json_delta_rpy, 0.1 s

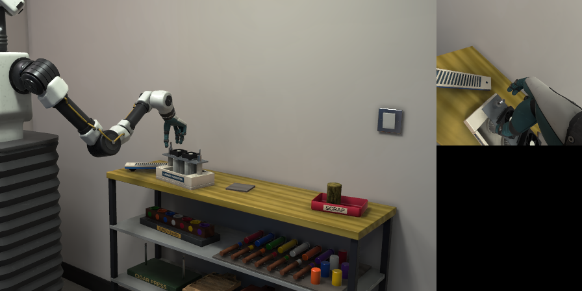R 586 -331 156, 2 1 -100, 100 1 2, 78, tips 15 0 124, 24 93 125, 6 94 125, -10 40 65, -22 40 59. Base. Camera -1234 -1573 567, 86 48 -19, 49 -87 2

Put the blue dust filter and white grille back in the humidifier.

{"arm": {"position": {"x": 6.9, "y": 21.6, "z": -5.7}, "rotation": {"roll": 0.0, "pitch": 0.0, "yaw": 2.3}}}
